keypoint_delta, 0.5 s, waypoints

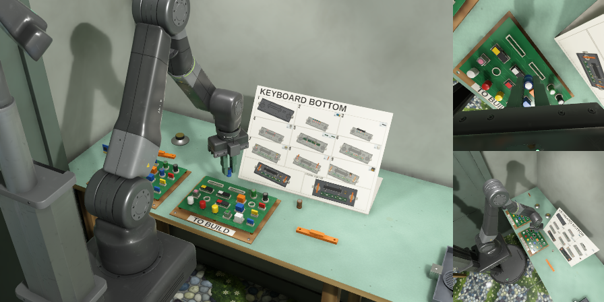R -15 940 1258, -1 100 1, 89 0 45, 14. Base. Camera 1039, -1 57 82, 100 2 0

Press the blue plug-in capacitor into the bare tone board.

R565536435514501501488501491 B500500500
